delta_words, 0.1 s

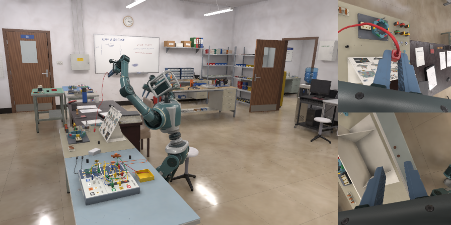R -242 445 2571, -41 90 14, 90 38 22, 30. L -499 196 2144, -69 65 32, -14 -55 82, 12. Base. Camera 846, 1 23 97, 100 -2 0

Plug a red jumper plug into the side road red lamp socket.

R right 0 L left 14 up 30 near 46 tipaway 4 ccw 11 tipleft 4 close 12 B500500500
